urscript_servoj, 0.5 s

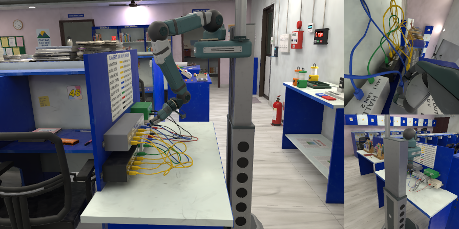R joints -38 93 116 -94 -62, 386 228 150, 80 -4 -59, 12 99 8, 4, tips 18 33 106, 18 59 108, 7 45 63. Torso joints 976. Base. Camera 167 1582 546, 7 -97 -24, -100 -7 -3
servoj([-0.6673, 1.6213, 2.0275, -1.6418, -1.0837])
rq_move(244)
set_thumb([0.018, 0.033, 0.106])
set_index([0.018, 0.059, 0.108])
set_middle([0.007, 0.045, 0.063])
set_torso([0.976])
set_base([0.000, 0.000, 0.0000])

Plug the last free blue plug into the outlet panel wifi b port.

servoj([-0.6475, 1.6065, 2.0144, -1.6139, -1.0879])
rq_move(255)
set_thumb([0.018, 0.040, 0.102])
set_index([0.020, 0.050, 0.104])
set_base([0.000, 0.000, 0.0003])
